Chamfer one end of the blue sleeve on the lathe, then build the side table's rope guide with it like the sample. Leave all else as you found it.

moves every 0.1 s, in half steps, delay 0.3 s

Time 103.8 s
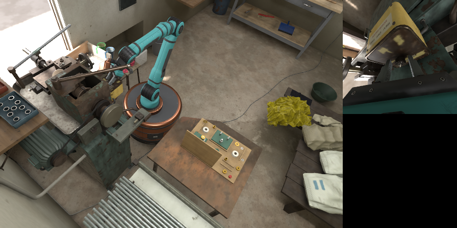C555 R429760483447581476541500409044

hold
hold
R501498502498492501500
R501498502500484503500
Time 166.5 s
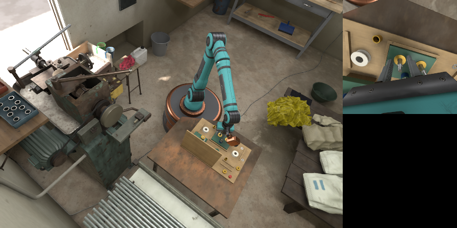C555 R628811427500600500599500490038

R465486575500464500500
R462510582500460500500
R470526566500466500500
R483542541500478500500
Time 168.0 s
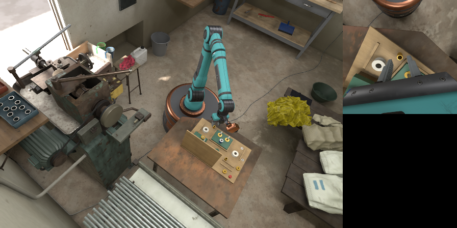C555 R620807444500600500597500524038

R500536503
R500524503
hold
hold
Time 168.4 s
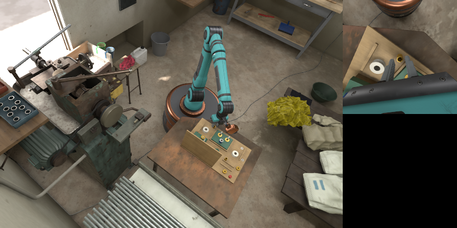C555 R620812444500600500597500524028

hold
R500498503500500500472
hold
hold
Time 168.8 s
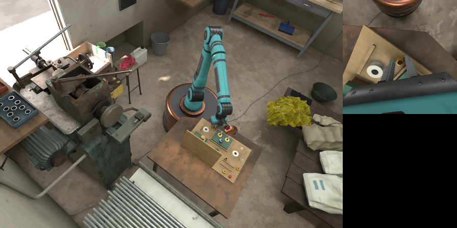C555 R620815444500600500597500524028

hold
R501494502
R501478502
R501458502
R500430500
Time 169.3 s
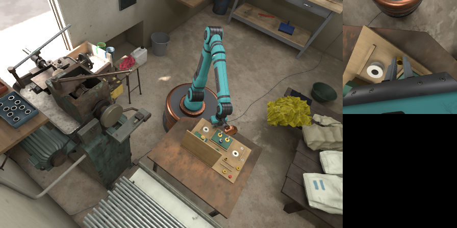C555 R620815444500600500597500524016

R502410496
R510406477
R522418453
R532446427
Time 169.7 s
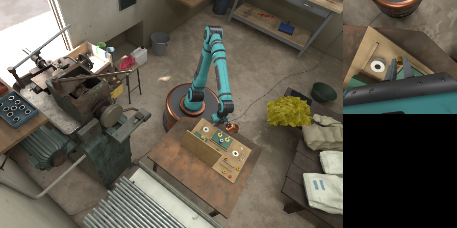C555 R621807444500600500597500524016

R538474415
R533500429
R525512450
R512510476
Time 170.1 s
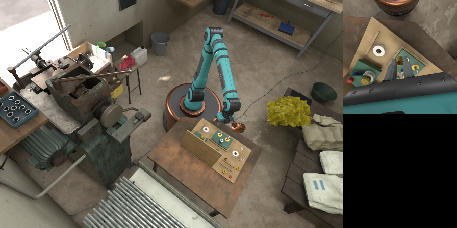C555 R624794434500600500597500524016

hold
hold
hold
hold
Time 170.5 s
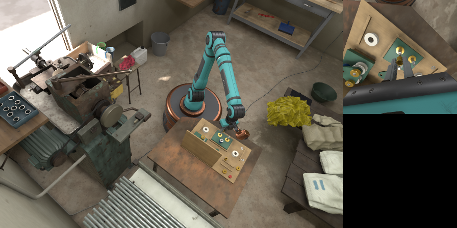C555 R628795425500600500597500524016

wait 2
R500512507
R501526512
R500534510
R500534507
R500534503
R500534503
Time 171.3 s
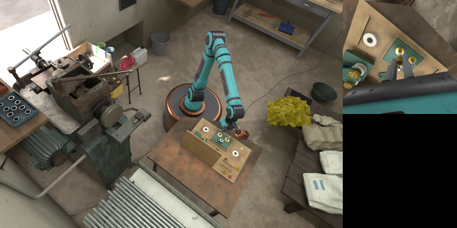C555 R629798426500600500597500524016

R500532503
R500530503
R500524503
R500518503
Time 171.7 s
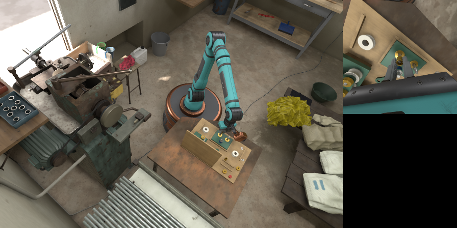C555 R629805427500600500597500524016

hold
hold
hold
R500498503500500500511
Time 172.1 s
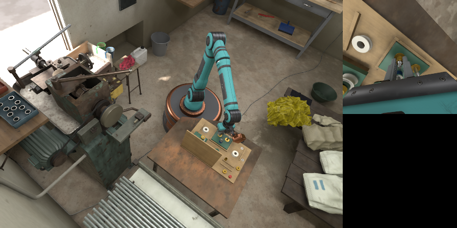C555 R629809427500600500597500524016

hold
hold
hold
R500494503
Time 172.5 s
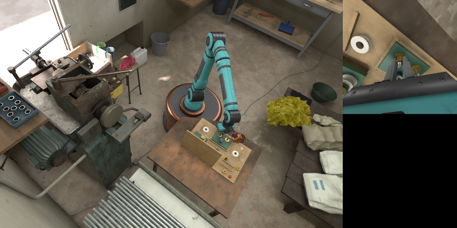C555 R629810427500600500597500524027

R500474503500504500500
R499454498500510500500
R502440483497522500500
R505442464498532501500
R508462441500538500500
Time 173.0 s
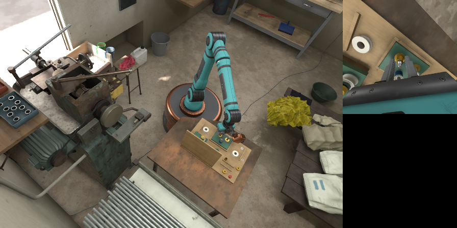C555 R629808427500600501597500523027

R509482423500540500500
R510494414500542500500
R508496413500544500500
R510498414500544500500
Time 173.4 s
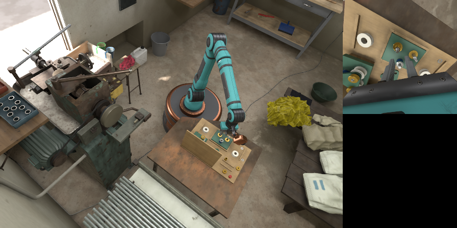C555 R629799419500600500600500504027

R508498413500542500500
R510498411498542501500
R510500411498542501500
R511508416497542500500
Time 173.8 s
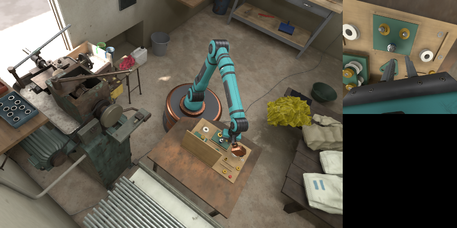C555 R631799401500600501596500473027

R510518424499540498500
R507534450500532500500
R503542475498522501500
R501534494
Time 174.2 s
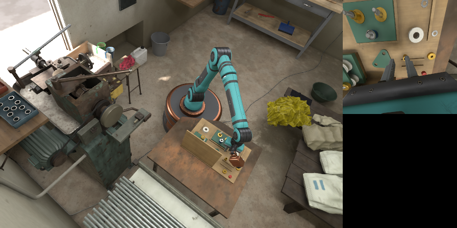C555 R633800387500600500588500452027

hold
hold
hold
hold
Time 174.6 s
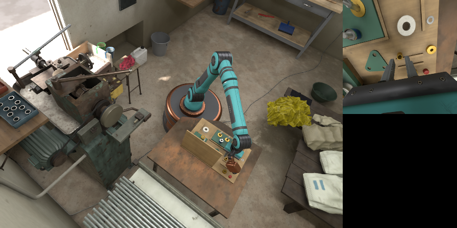C555 R634807382500600500581500441027

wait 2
R500512503
R498528501
R498538501
R500536503
R500522503
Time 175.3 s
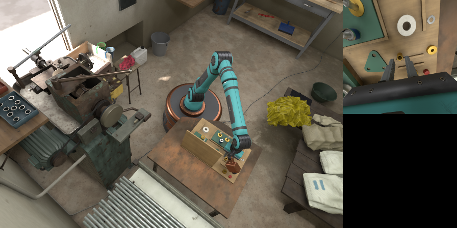C555 R634809382500600500581500441027

hold
R500500503
R500498503
hold
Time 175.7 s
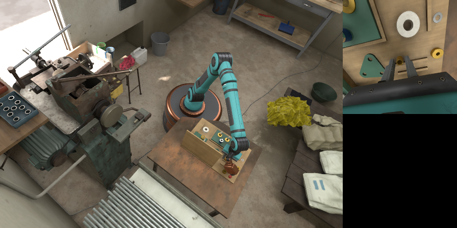C555 R633815382500600500581500441027

R500498503500500500472
hold
hold
hold
R498494501
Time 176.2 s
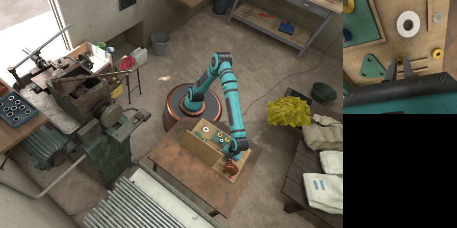C555 R633815382500600500581500441017

R498476501
R500452503
R502418506
R503398513
R506402541
R512422574
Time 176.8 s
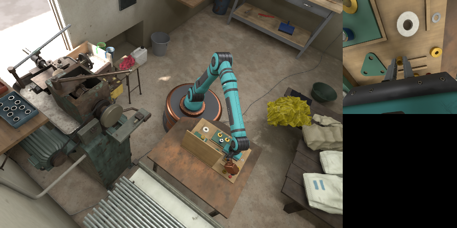C555 R633812382500600500581500441017

R517454603
R519478617
R520494621
R519498617502500499500
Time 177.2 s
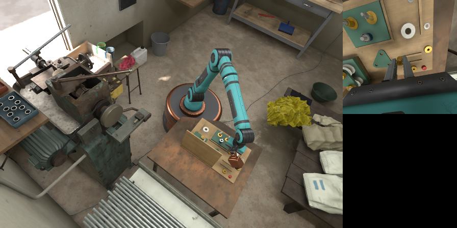C555 R635796388499600500581500441017

R515504595
R510510568
R507512538
hold
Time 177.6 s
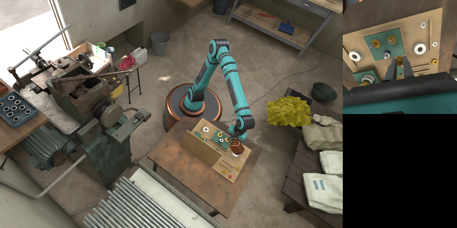C555 R639793411500600500581500441017

hold
hold
hold
hold
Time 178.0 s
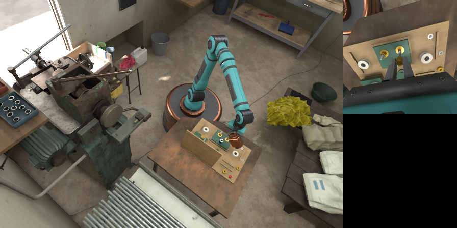C555 R640795417500600500581500441017

hold
R504510505
R507524510
R506534508
R503536508
R501534504
R500532503
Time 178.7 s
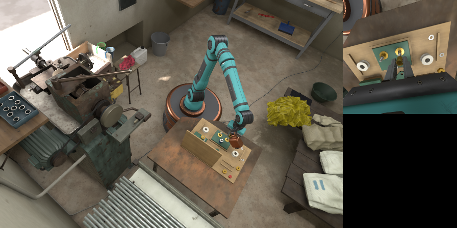C555 R641799418500600500581500441017

R500532503
R500532503
R500526503
R500518503
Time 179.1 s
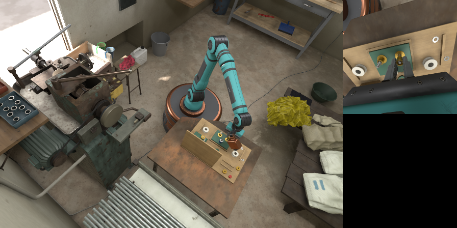C555 R641805418500600500581500441017

hold
hold
hold
R500498503500500500537
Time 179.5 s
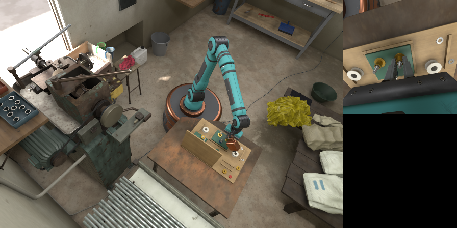C555 R641810418500600500581500441017

hold
hold
hold
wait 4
R501494502
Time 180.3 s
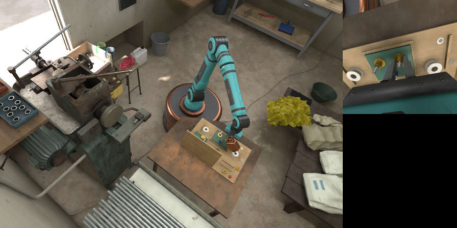C555 R641810418500600500581500441031

R500476503500504500500
R500456500500510500500
R504442489499518498500
R512442476500528500500
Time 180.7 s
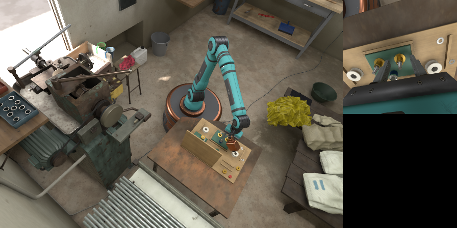C555 R641810418500600500581500441054

R518460458500536500500
R523480447500540500500
R526494442500540500500
R528496441500542500500
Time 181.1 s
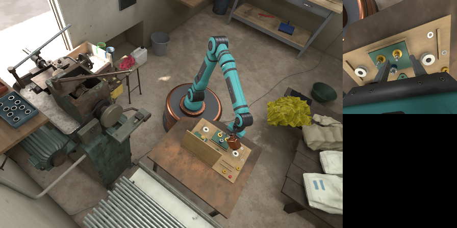C555 R642800415500600500573500431054

R526498439500542500500
R526500439498542501500
R523510442498540501500
R523520447500538500500
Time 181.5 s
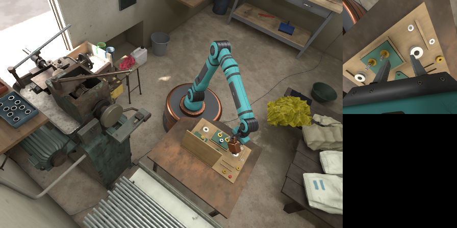C555 R647799404500600500553500415054

R516534465499530498500
R508544484499518498500
R502532499500508500500
hold
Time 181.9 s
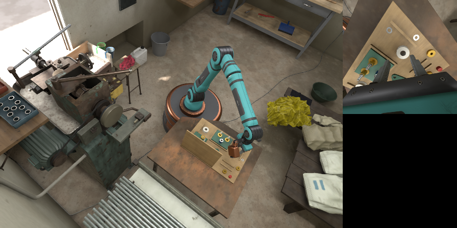C555 R651802394500600500530500405054

R500502503
hold
hold
hold
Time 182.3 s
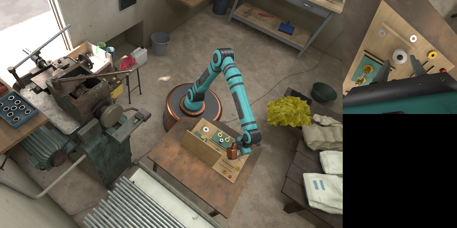C555 R651807392500600500525501403054

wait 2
R498516501
R498534501
R498548501
R500544500
R500528503
hold
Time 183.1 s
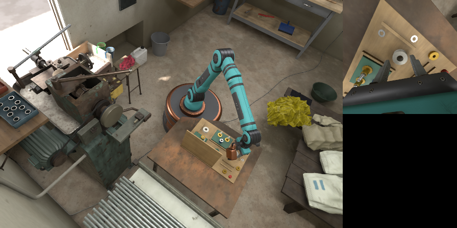C555 R651810392500600501525501403054

R500500503
hold
hold
R500498503499502498460
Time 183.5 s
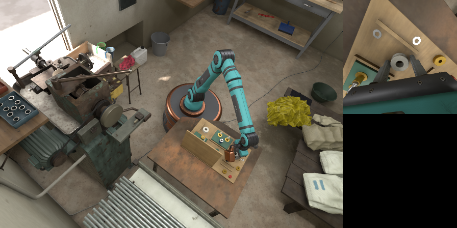C555 R651817392500600501525501403054

R500496503499502498460
R500496503500500500460
R500496503498500501490
R501486502498500501490
R500466503500500500490
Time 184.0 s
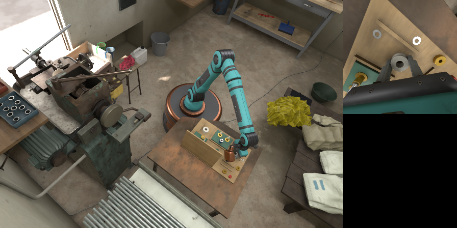C555 R651817392500600500524500403043

R500438503
R498412501
R495394509
R490388523
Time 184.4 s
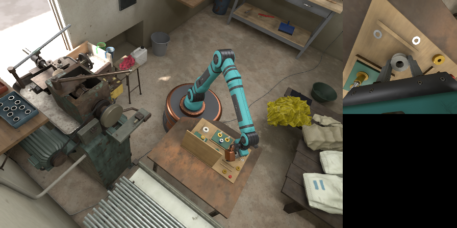C555 R651815392500600500524500403043

R478408547
R465440575
R455468595
R449486605
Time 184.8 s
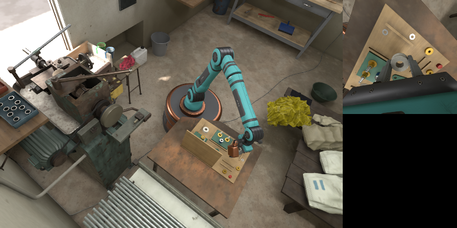C555 R650796394500600500524500403043

R456498594
R467510571
R479512544
R489508521
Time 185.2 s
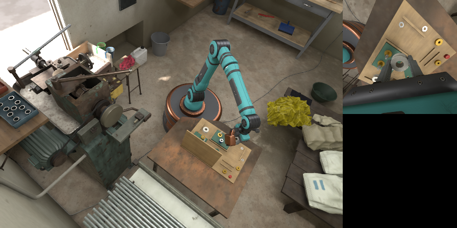C555 R644790408500600500524500403043

hold
hold
hold
hold
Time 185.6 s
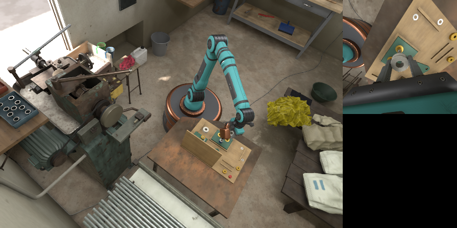C555 R639792418500600500524500403043

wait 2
R507522502
R512548503
R512566503
R507566502
R501550504
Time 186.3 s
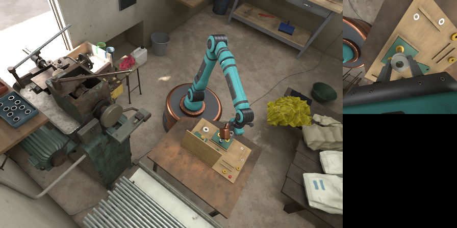C555 R640795418500600500524500403043

R500530503
R500512503
hold
hold
